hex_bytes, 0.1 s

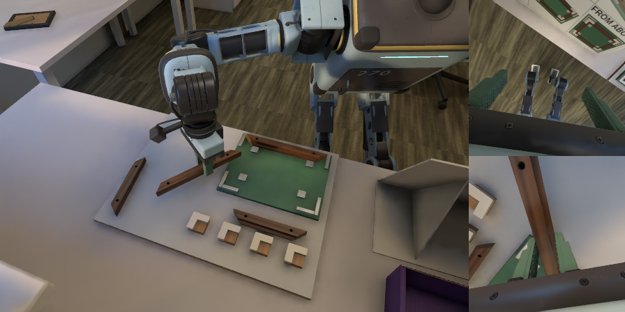R -79 549 430, -2 100 0, -53 -1 85, 25. L 522 372 457, 0 100 0, -100 0 0, 110. Base. Camera 628, -1 77 64, 100 2 0

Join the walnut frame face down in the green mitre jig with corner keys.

6FF72B7F97FF80F9C7FF2800800800800800800000800800800
